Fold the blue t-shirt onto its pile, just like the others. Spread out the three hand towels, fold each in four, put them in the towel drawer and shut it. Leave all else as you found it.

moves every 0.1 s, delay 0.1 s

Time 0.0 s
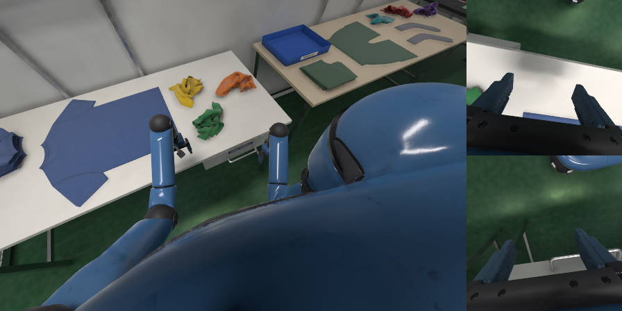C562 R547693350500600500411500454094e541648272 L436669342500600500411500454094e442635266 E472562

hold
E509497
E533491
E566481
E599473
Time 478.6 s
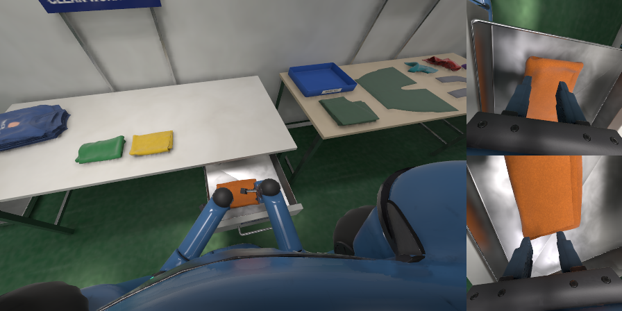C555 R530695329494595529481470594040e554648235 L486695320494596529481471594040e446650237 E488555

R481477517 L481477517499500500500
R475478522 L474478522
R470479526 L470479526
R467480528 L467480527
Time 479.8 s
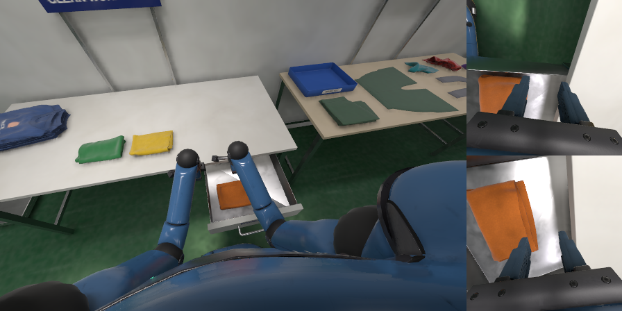C555 R501673354495596527481472594046e539647273 L456673345495596527481473594046e448646256 E488555

hold
hold
hold
B501502500
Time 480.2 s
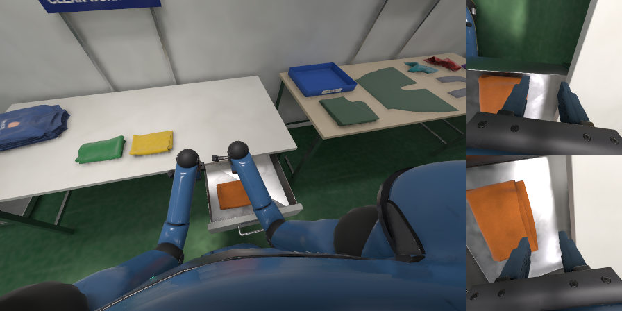C555 R501673355495596527481472594046e539647273 L456673345494596527481472594046e447646256 E488555

B503510500
B506521500
B509533500
B512542500
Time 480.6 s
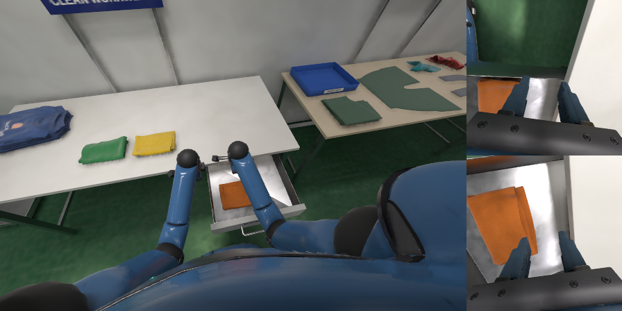C555 R500673355494596527481472594046e538647273 L455673345494596527481472594046e447646256 E488555

R495500500 B514550500
B516555501
B517559500
B517561500
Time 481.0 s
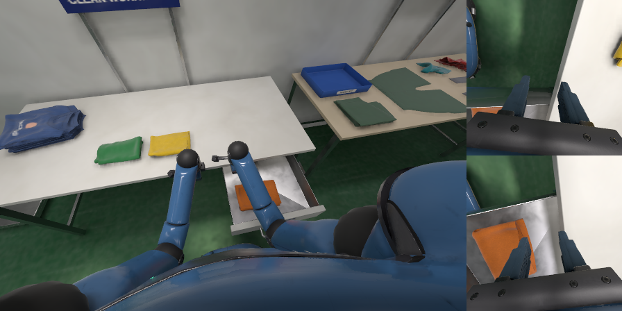C555 R501673355495596527481472594046e542647273 L456673345494596527481472594046e451646256 E488555

B517561500
B517558500
B516554500
B513548501
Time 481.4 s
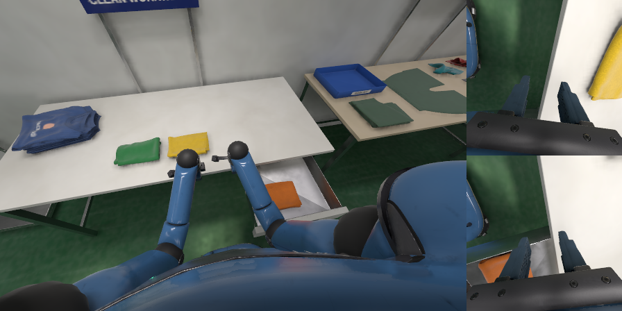C555 R501673355495596527481472594046e543647273 L457673345494596527481472594046e452646256 E488555

B511539501
L502499500 B508529500
B506519500
B502508500
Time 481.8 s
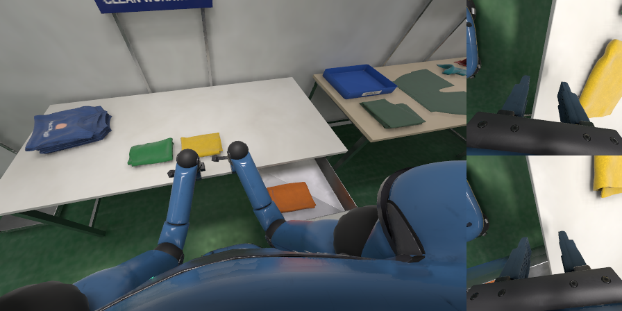C555 R501673354495596527481472594046e541647273 L457674345495596527481473594046e450646256 E488555

hold
hold
hold
hold
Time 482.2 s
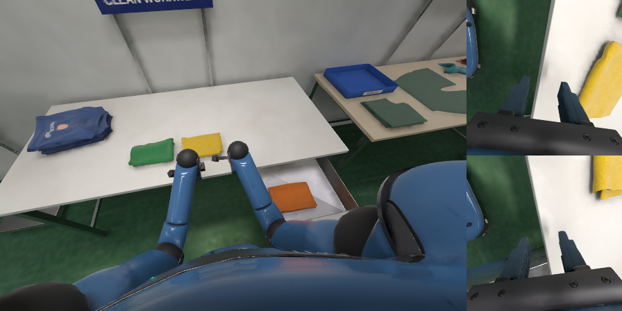C555 R500673355494596527481472594046e538647273 L456673346494596527481472594046e447646256 E488555

hold
hold
hold
hold
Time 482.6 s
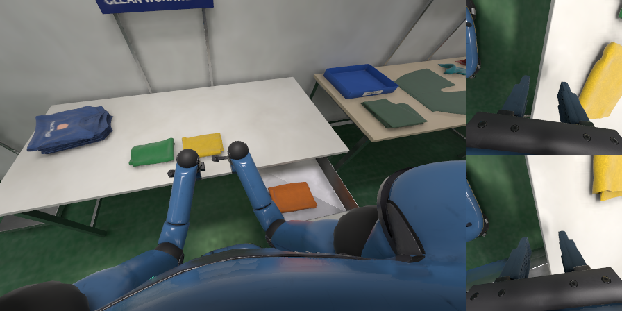C555 R501673354495596527481472594046e539647273 L456674345494596527481472594046e448646256 E488555

R498500503499500500500 L498500503
R494501507 L494501507499500500500
R490502513499500500500 L490502514498500499500
R486503519498501500503 L487503519498501499500
